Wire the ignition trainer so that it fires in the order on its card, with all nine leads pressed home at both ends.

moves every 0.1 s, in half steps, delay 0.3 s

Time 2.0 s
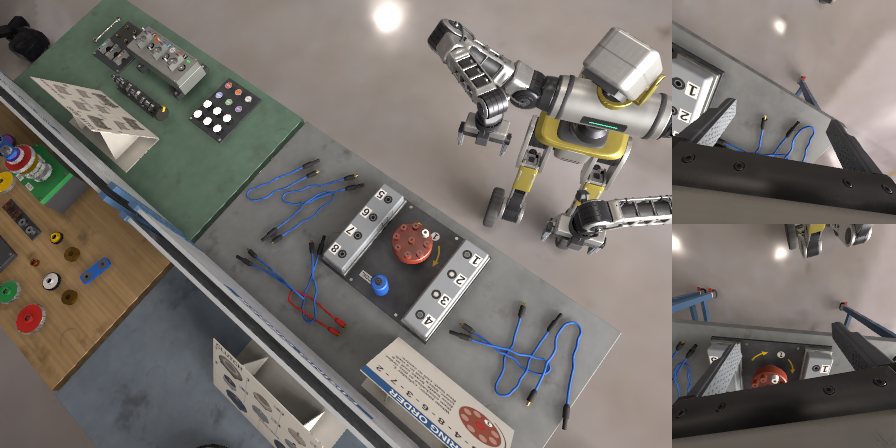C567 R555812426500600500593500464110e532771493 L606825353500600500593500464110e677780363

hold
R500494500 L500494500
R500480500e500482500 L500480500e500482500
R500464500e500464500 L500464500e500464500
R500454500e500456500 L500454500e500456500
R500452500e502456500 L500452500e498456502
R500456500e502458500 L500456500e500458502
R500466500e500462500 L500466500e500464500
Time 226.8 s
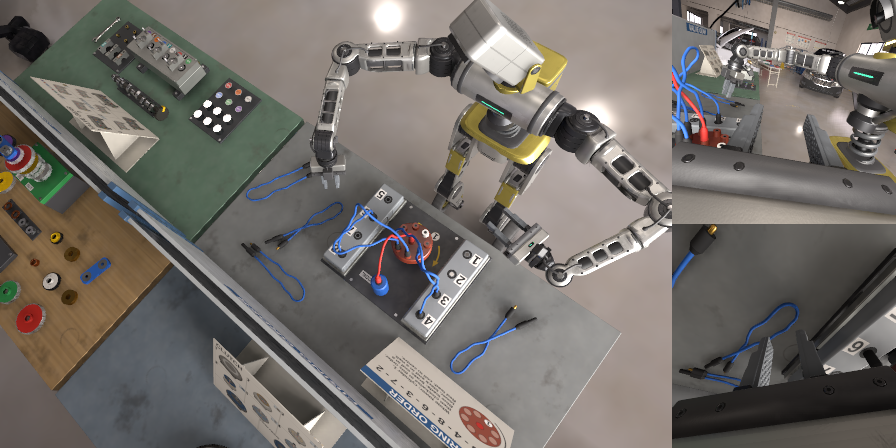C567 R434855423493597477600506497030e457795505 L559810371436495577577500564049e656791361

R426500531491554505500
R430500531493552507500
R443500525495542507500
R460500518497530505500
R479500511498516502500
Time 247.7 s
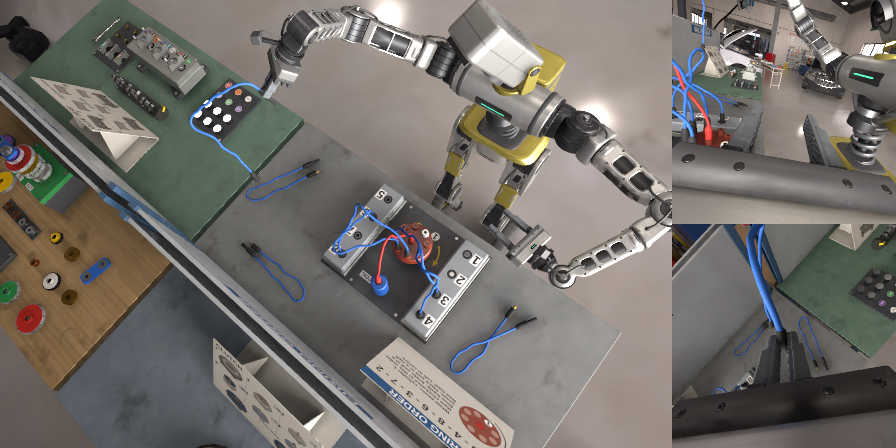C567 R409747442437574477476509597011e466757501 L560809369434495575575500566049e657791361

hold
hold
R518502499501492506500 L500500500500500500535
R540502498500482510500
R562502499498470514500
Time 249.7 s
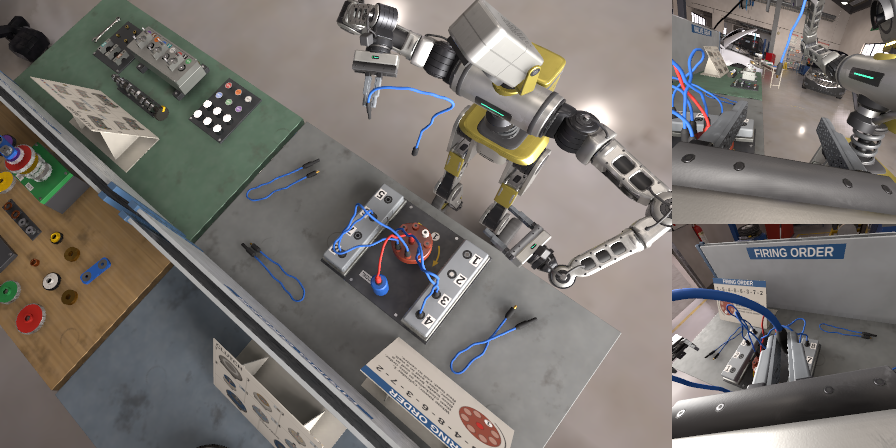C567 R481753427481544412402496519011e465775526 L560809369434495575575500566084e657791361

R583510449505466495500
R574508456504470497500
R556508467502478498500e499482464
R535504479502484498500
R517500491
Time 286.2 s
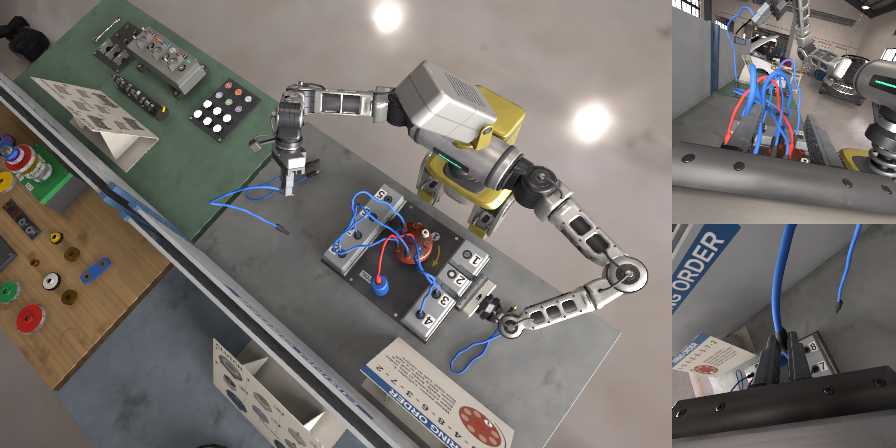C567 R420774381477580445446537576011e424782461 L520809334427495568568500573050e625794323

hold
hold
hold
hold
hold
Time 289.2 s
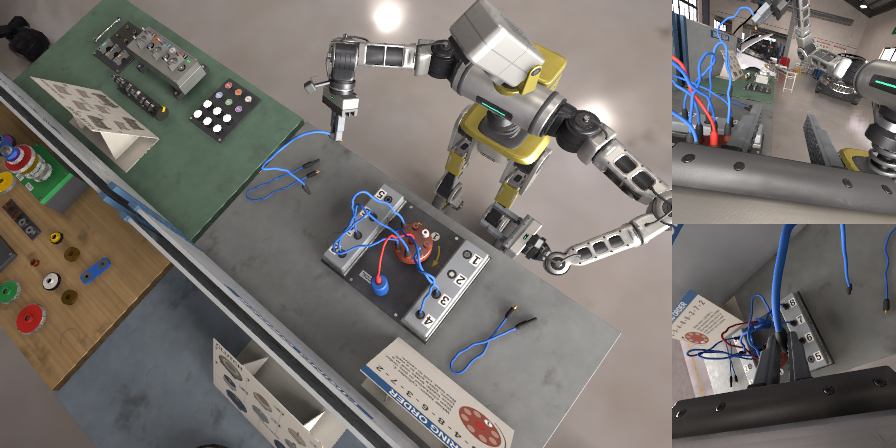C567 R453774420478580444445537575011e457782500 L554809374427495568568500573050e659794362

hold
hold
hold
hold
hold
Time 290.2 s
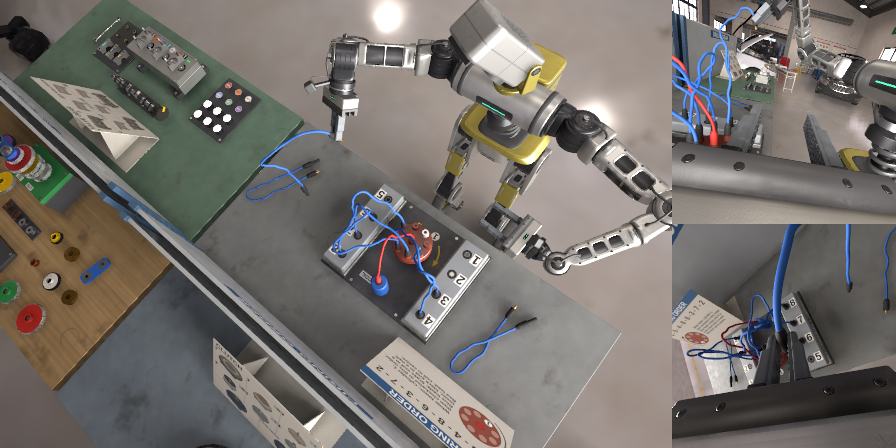C567 R453774420478580444445537575011e457782500 L554809374427495568568500573050e659794362

hold
hold
hold
hold
hold
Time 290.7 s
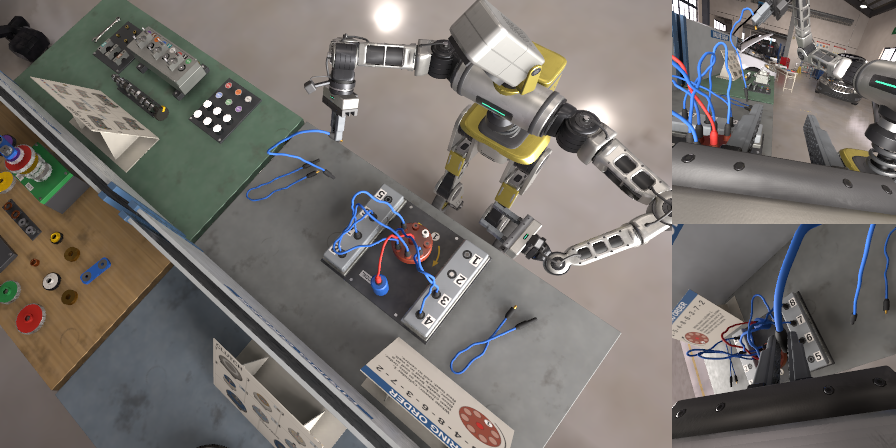C567 R453774420478580444445537575011e457782500 L554809374427495568568500573050e659794362

hold
hold
hold
hold
hold
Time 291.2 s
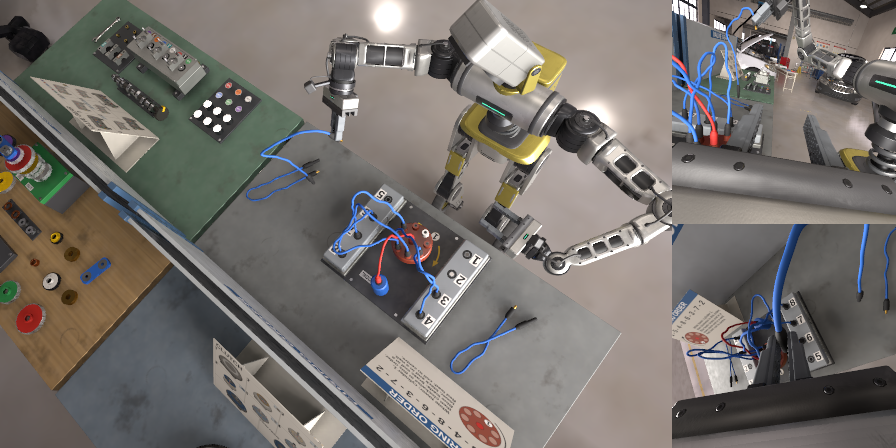C567 R453774420478580444445537575011e457782500 L554809374427495568568500573050e659794362

hold
hold
hold
hold
hold
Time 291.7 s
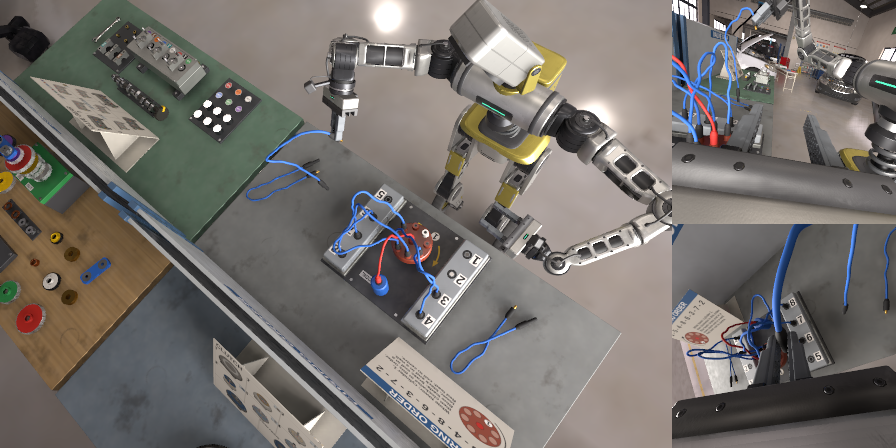C567 R453774420478580444445537575011e457782500 L554809374427495568568500573050e659794362

hold
hold
hold
hold
hold
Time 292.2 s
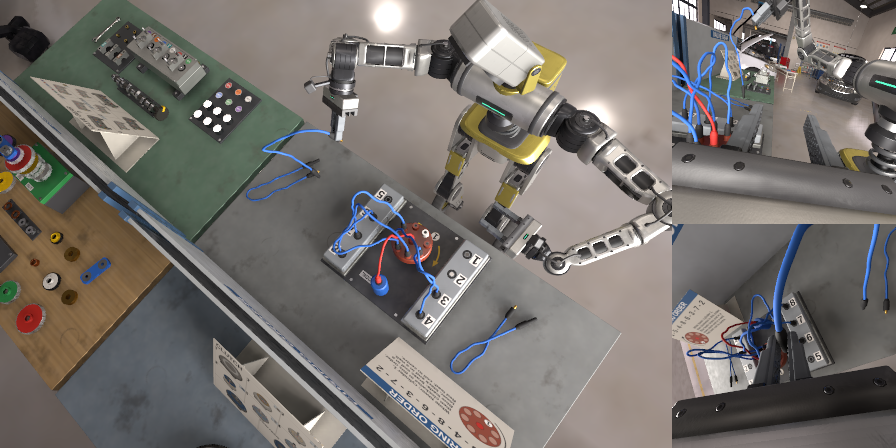C567 R453774420478580444445537575011e457782500 L554809374427495568568500573050e659794362

hold
hold
hold
hold
hold
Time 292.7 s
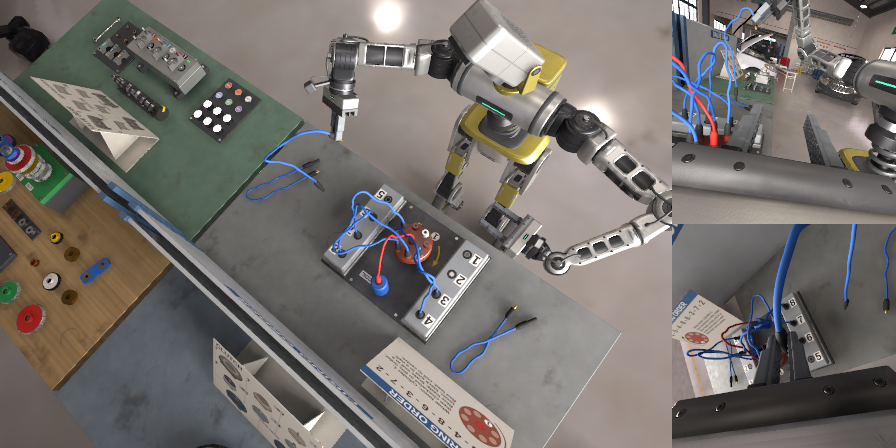C567 R453774420478580444445537575011e457782500 L554809374427495568568500573050e659794362

hold
hold
hold
hold
hold
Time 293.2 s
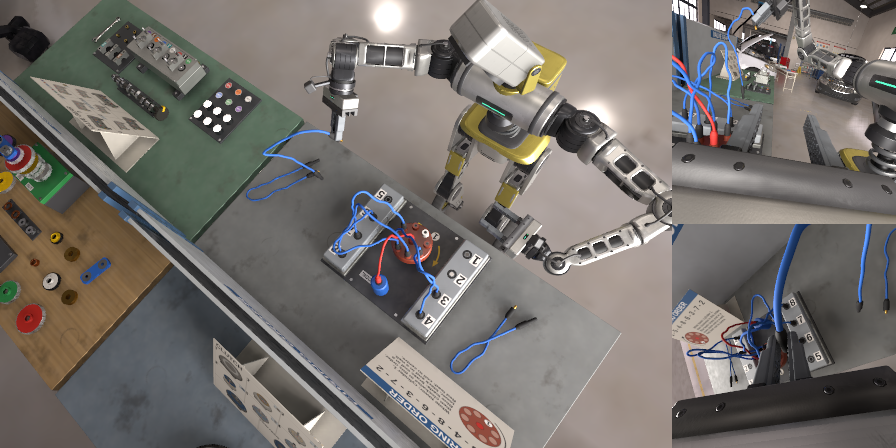C567 R453774420478580444445537575011e457782500 L554809374427495568568500573050e659794362

hold
hold
R512490512497500507500 L500500500500500500534
R524478525494498513500
R537464541489498518500
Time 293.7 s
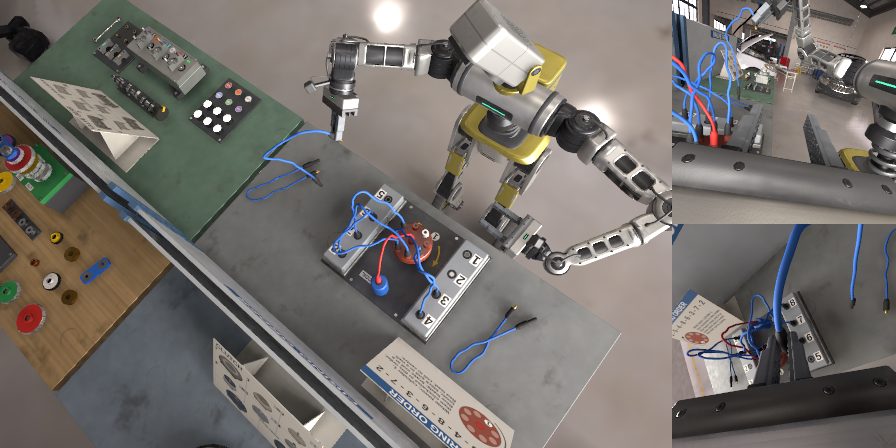C567 R453774420478580444445537575011e457782500 L554809374427495568568500573050e659794362

R548458549487496522500
R558454550486490526500
R569454544486482526500
R581462526487468524500
R588472509491456524500
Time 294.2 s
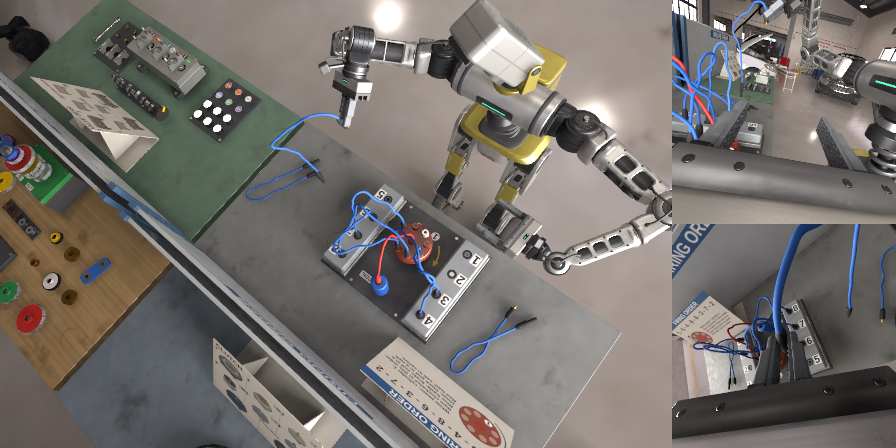C567 R461767428469572438439535571011e458781506 L554809374427495568568500573084e659794362

R590480494495448519500
R587488485496446517500e498498488
R584494477496444515500e498500484
R581496476496444515500
R579498474496444513500
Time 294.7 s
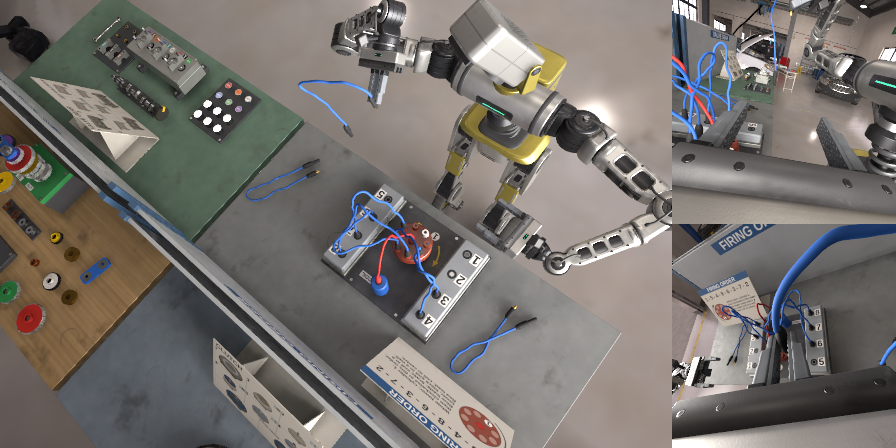C567 R483757434477557421413525543011e459779510 L554809374427495568568500573084e659794362

R577500474496446513500
R575500474496446513500
R575500476494446511500
R571500477491448509500
R566500480491452509500
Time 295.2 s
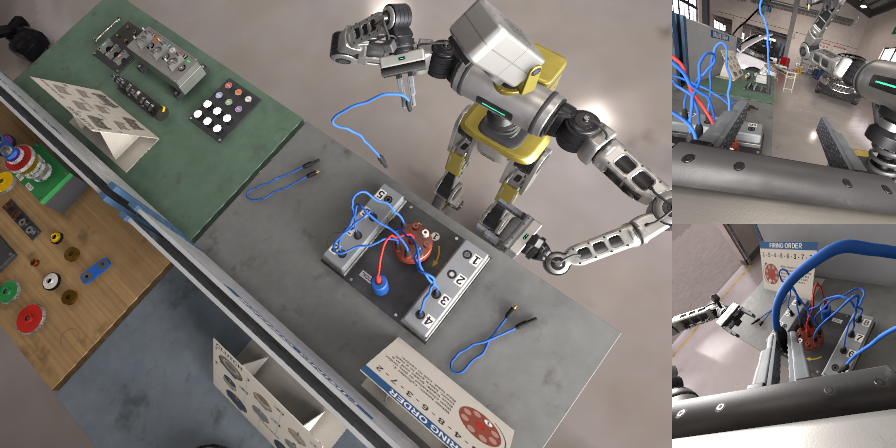C567 R506757428513553416401512492011e458780501 L554809374427495568568500573084e659794362

R552500486495462507500
R535500491497474505500
R517500495496488503500
hold
hold
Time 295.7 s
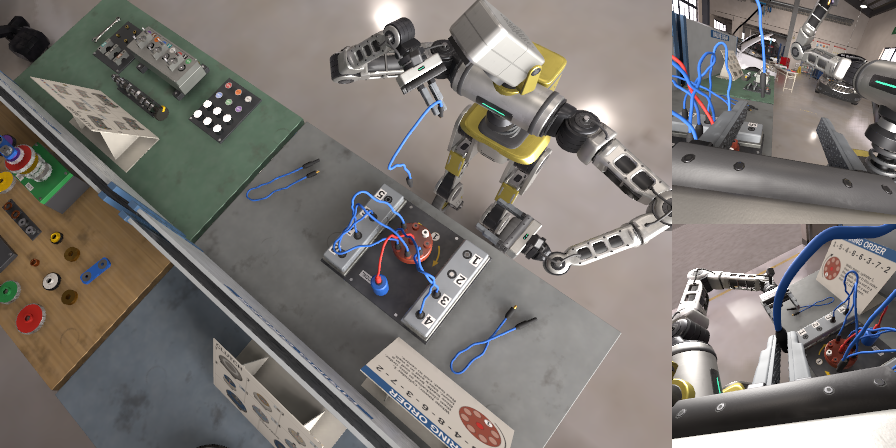C567 R524757422545551427415502448011e458783485 L554809374427495568568500573084e659794362

hold
hold
hold
hold
R498500498 L500500498
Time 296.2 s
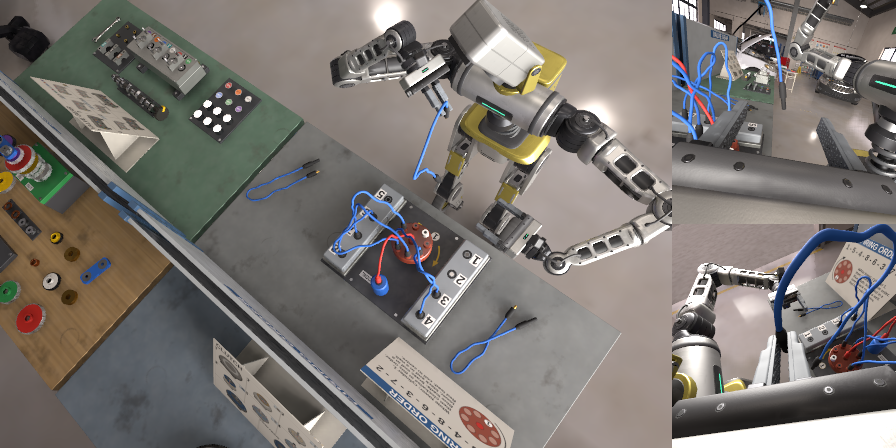C567 R527757421549551429417500444011e458783483 L554809374427495568568500573084e659794362

Re499498506
hold
hold
hold
hold
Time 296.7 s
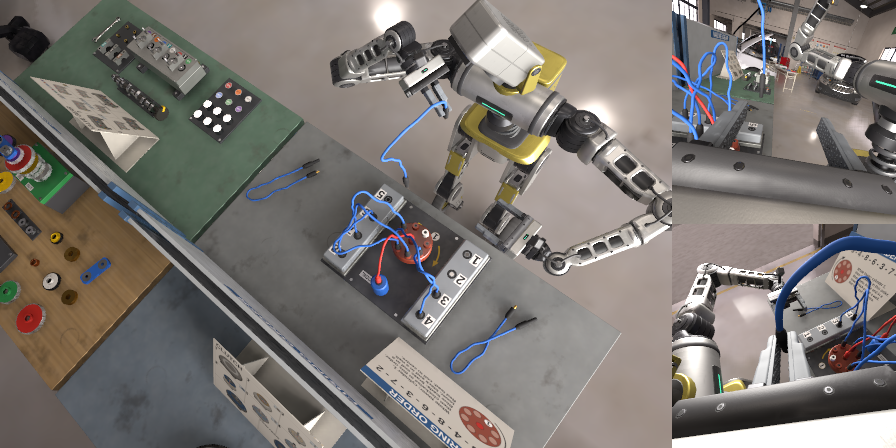C567 R526757421548551429417500444011e458783483 L554809373427495568568500573084e659794362

hold
hold
hold
hold
hold
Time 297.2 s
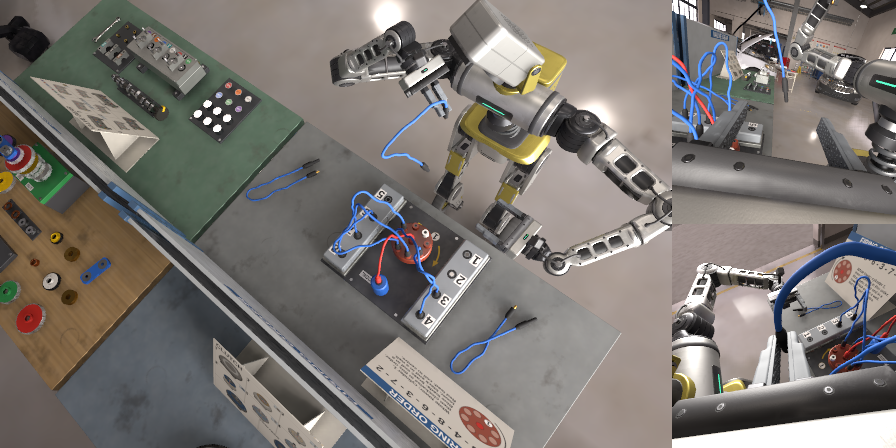C567 R526757421548551429417500444011e458783484 L554809374427495568568500573084e659794362

hold
hold
hold
hold
hold
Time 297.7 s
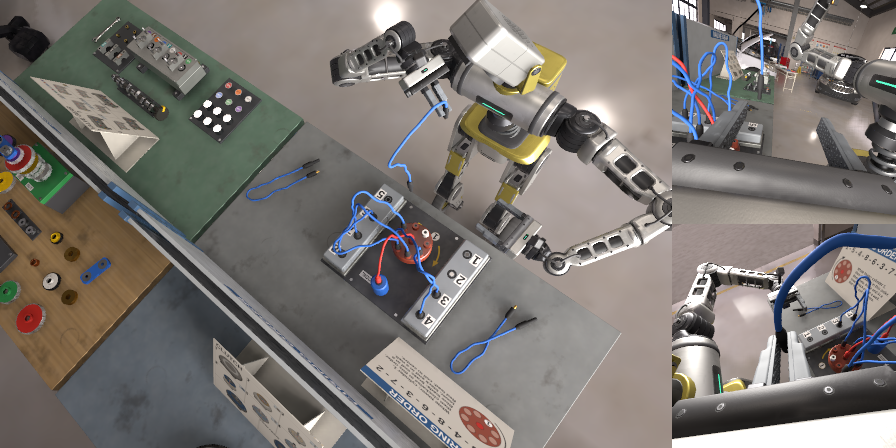C567 R526757421548551429417500444011e458783484 L554809374427495568568500573084e659794362

hold
hold
hold
hold
hold
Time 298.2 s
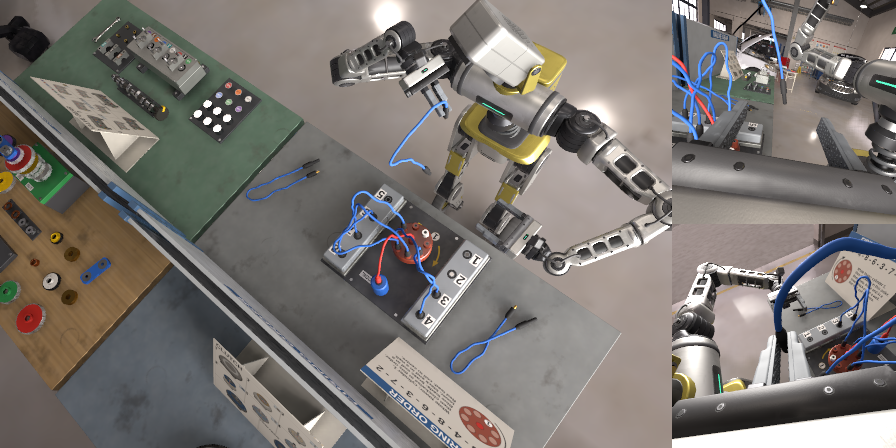C567 R526757421548551429417500444011e458783484 L554809374427495568568500573084e659794362

hold
hold
hold
hold
hold
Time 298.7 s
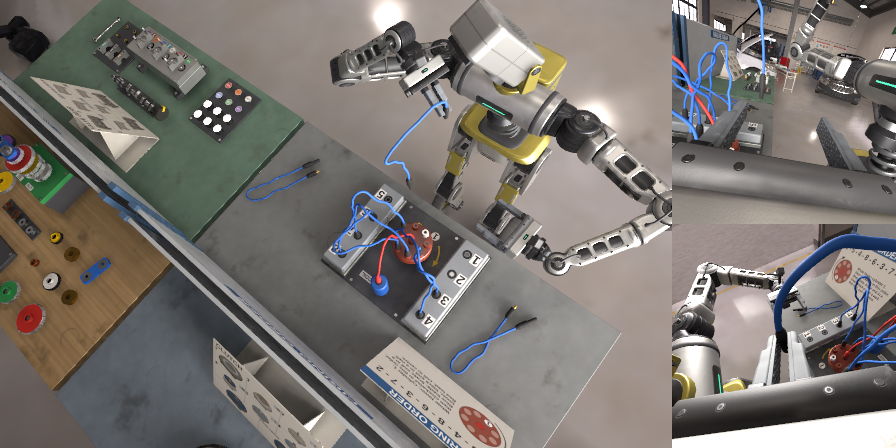C567 R526757421548551429417500444011e458783484 L554809374427495568568500573084e659794362

hold
hold
hold
hold
hold
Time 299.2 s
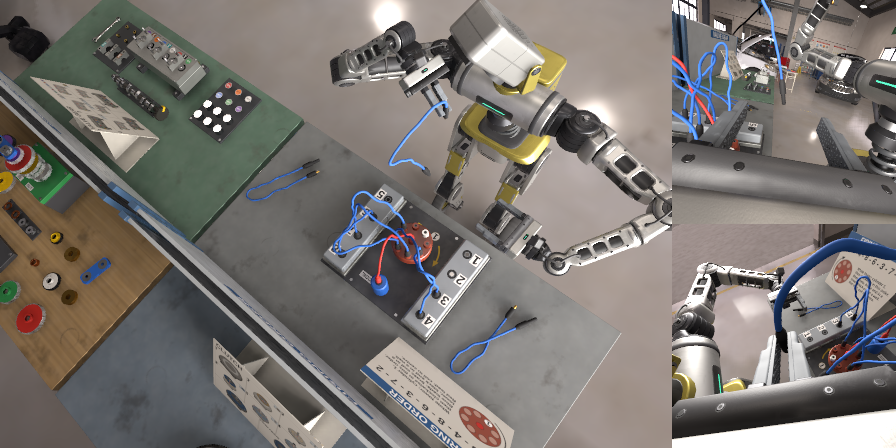C567 R526757421548551429417500444011e458783484 L554809374427495568568500573084e659794362

hold
hold
hold
hold
hold
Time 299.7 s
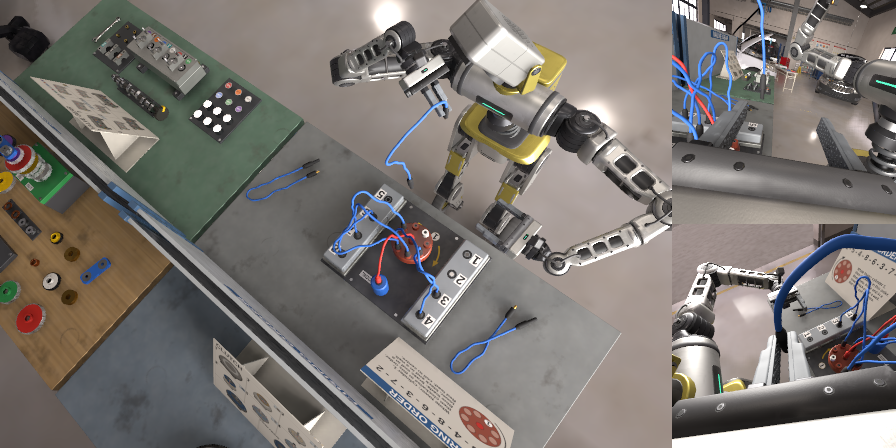C567 R526757421548551429417500444011e458783484 L554809374427495568568500573084e659794362

hold
hold
hold
hold
hold
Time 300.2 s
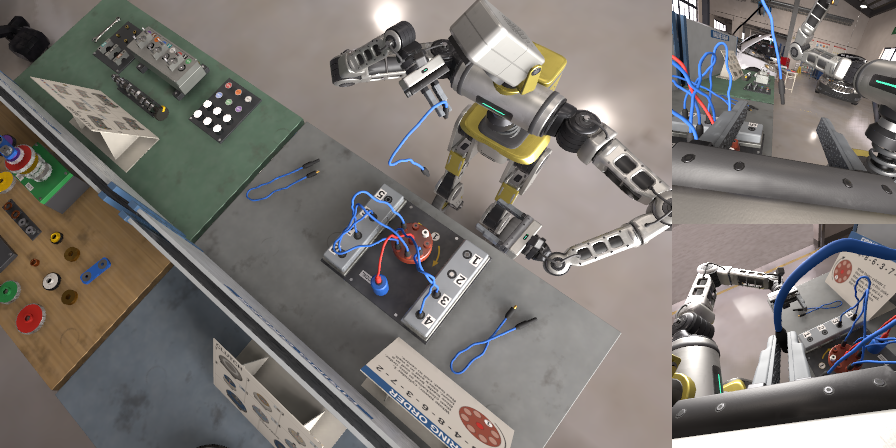C567 R526757421548551429417500444011e458783484 L554809374427495568568500573084e659794362

hold
hold
hold
hold
hold
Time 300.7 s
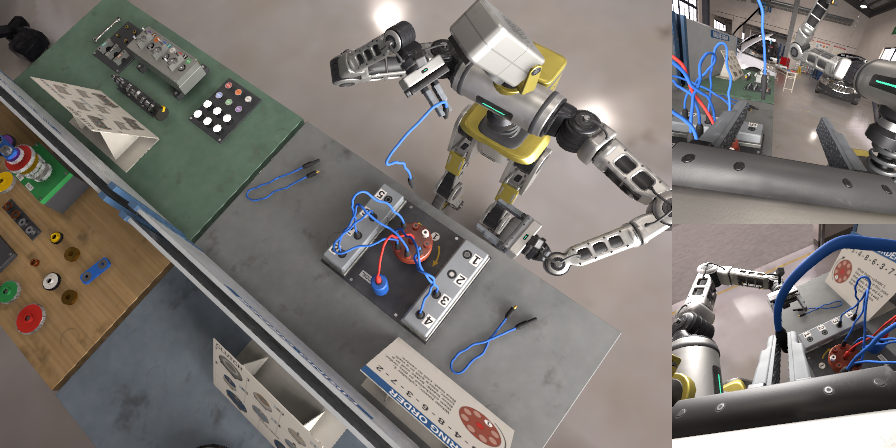C567 R526757421548551429417500444011e458783484 L554809374427495568568500573084e659794362

hold
hold
hold
hold
hold
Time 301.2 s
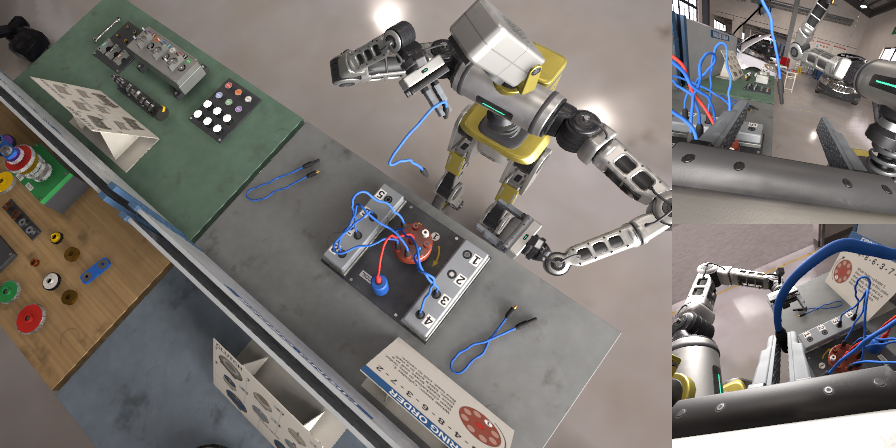C567 R526757421548551429417500444011e458783484 L554809374427495568568500573084e659794362

hold
hold
hold
hold
hold
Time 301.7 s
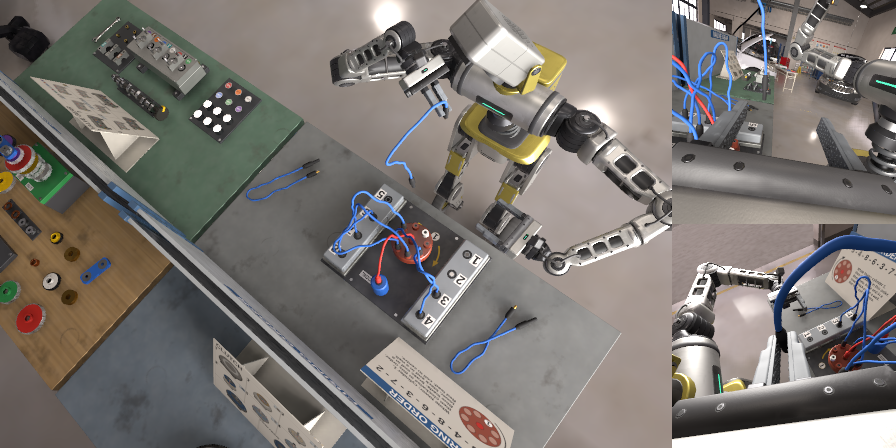C567 R526757421548551429417500444011e458783484 L554809374427495568568500573084e659794362

hold
hold
hold
hold
hold
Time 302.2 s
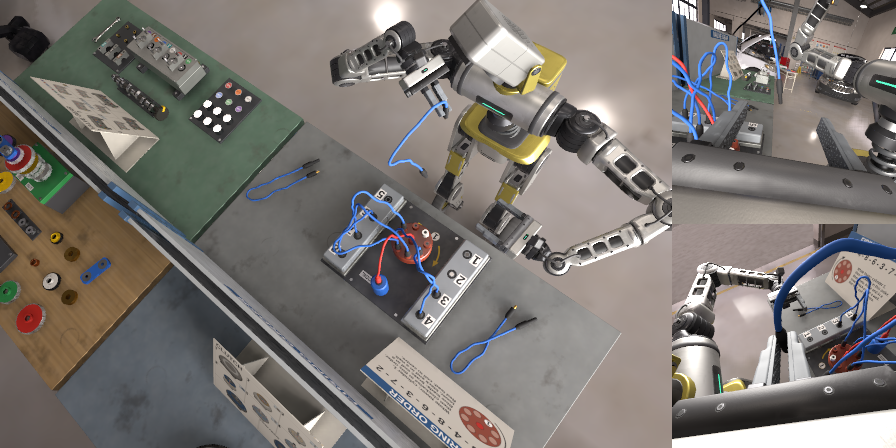C567 R526757421548551429417500444011e458783484 L554809374427495568568500573084e659794362

hold
hold
hold
hold
hold
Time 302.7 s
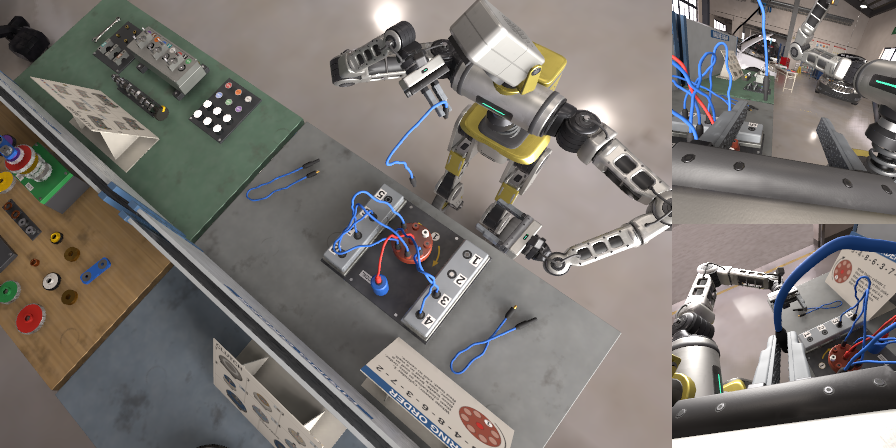C567 R526757421548551429417500444011e458783484 L554809374427495568568500573084e659794362

hold
hold
hold
hold
hold
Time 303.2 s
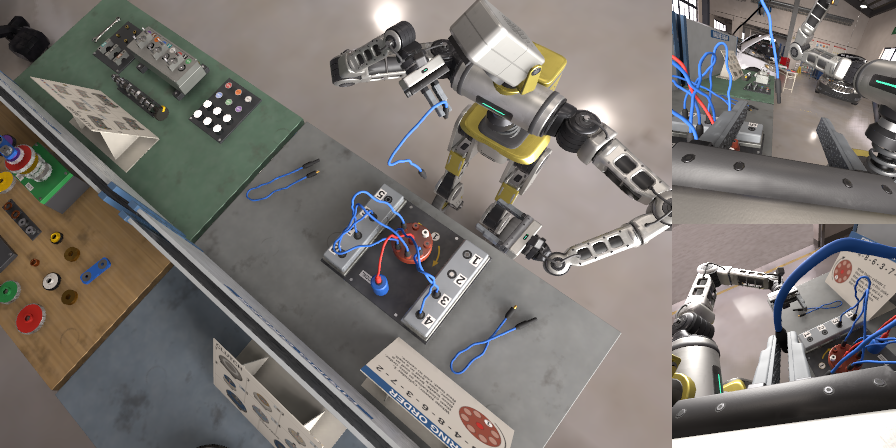C567 R526757421548551429417500444011e458783484 L554809374427495568568500573084e659794362

hold
hold
hold
hold
hold
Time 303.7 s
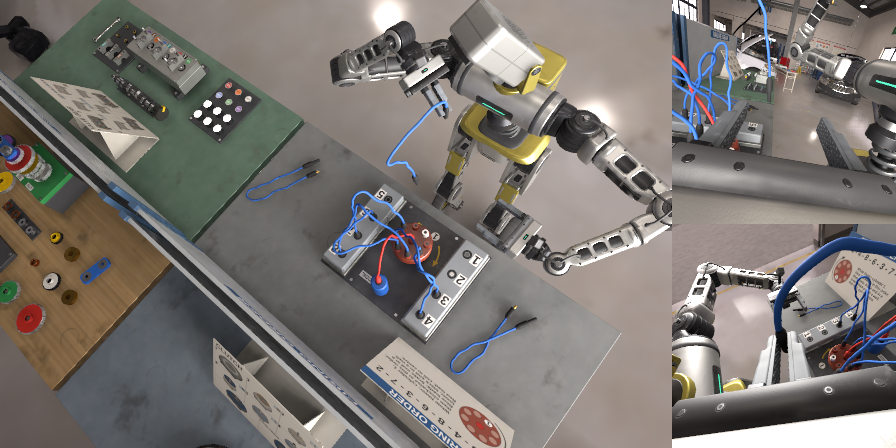C567 R526757421548551429417500444011e458783484 L554809374427495568568500573084e659794362

hold
hold
hold
hold
hold
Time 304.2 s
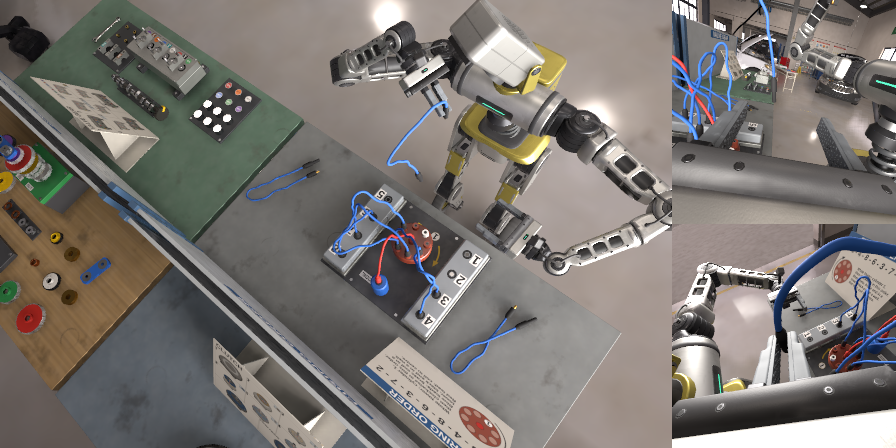C567 R526757421548551429417500444011e458783484 L554809374427495568568500573084e659794362

hold
hold
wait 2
R501502496 L488504504499498496466
R503506491 L479508509497496492500
R504512489 L468512515494494487500
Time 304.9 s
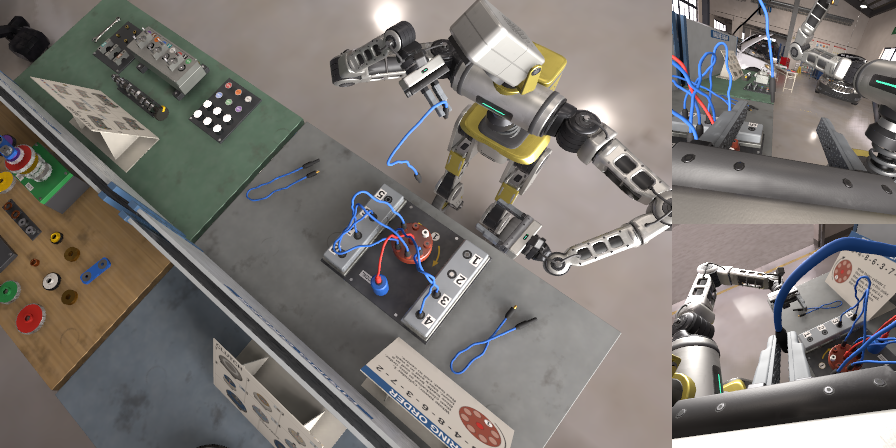C567 R526757421548551429417500444011e458783484 L554809374427495568568500573084e659794362

R506516485 L460516518493492483500
R507520483 L451520522495490479500
R509522480 L445522524494488475500
R507522479 L443524527492488475500
R507520481 L441524527492488475500
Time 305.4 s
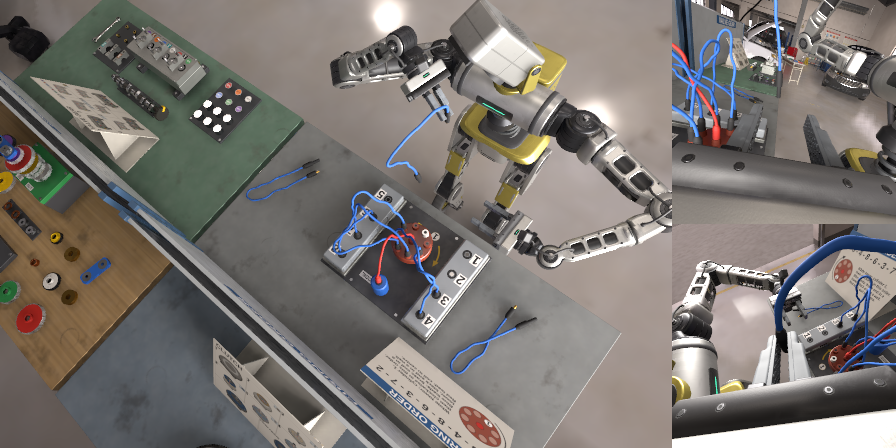C567 R527759419548551429417500444011e458784482 L547812377424504565564496576050e656793361

R509520480 L443524525494488475500e442462478
R507522481 L449522524496490474500
R507520483 L457518521497492478500
R508518485 L464516518497494482500
R506512487 L474512512498496488500
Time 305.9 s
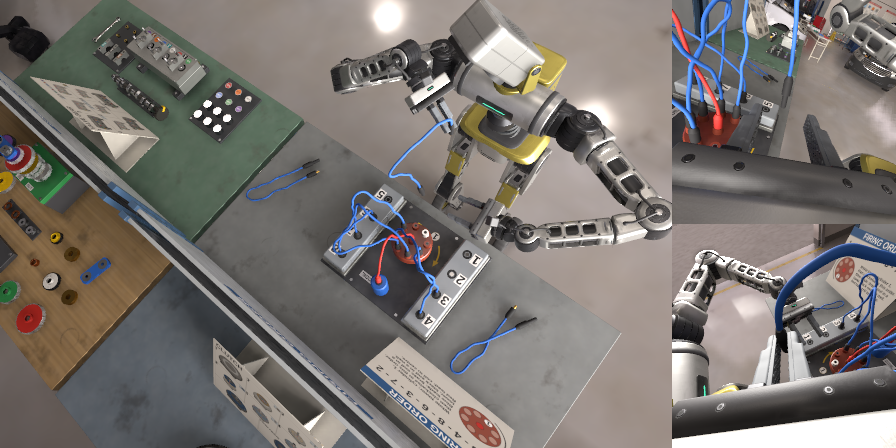C567 R530765413548551429417500444011e458787479 L531818384421527555554487583050e644787355

R503508491 L481508509499496492500
R501504496
L498500502
hold
hold
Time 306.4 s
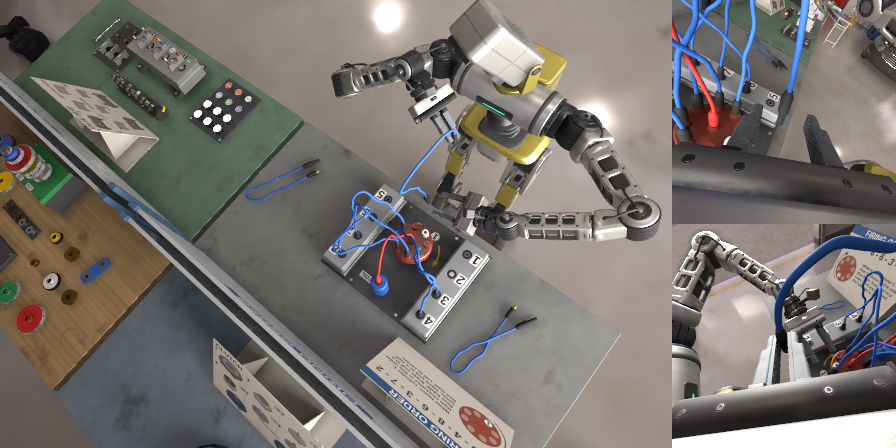C567 R531769409548551429417500444011e459789477 L522822388423539550547481586050e632778353

hold
hold
hold
hold
hold
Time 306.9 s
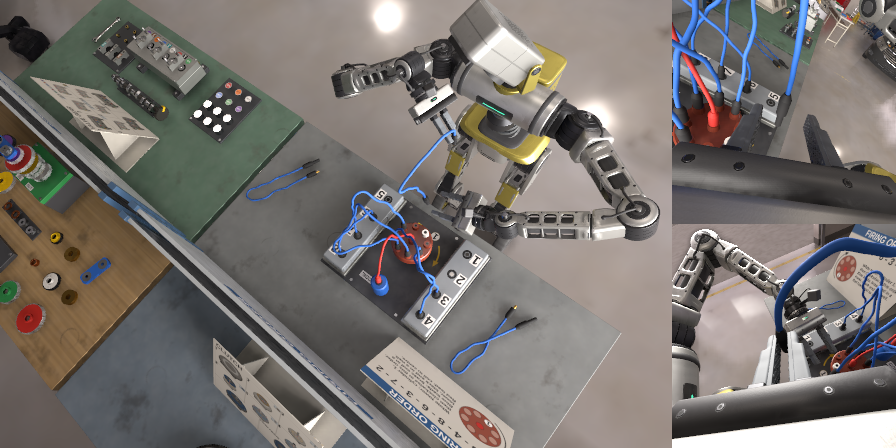C567 R531770409548551429417500444011e459789477 L521822388423540550546481586050e632777353

hold
hold
hold
hold
hold
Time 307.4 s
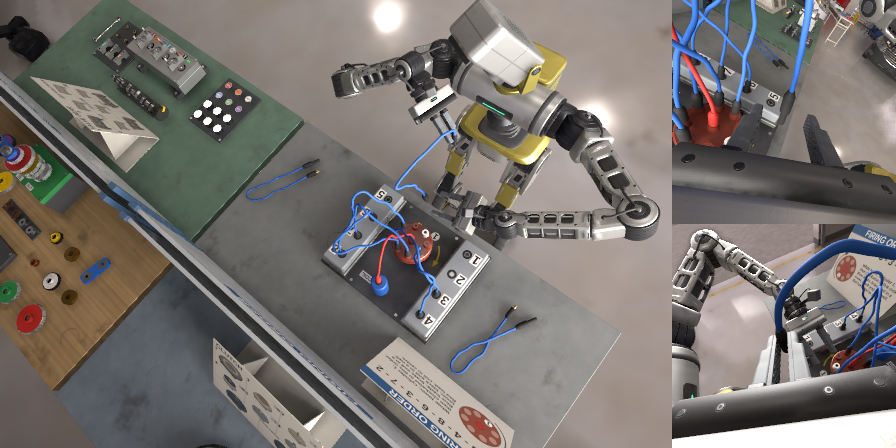C567 R531770409548551429417500444011e459789477 L521822388423540550546481586050e632777353

hold
hold
hold
hold
hold
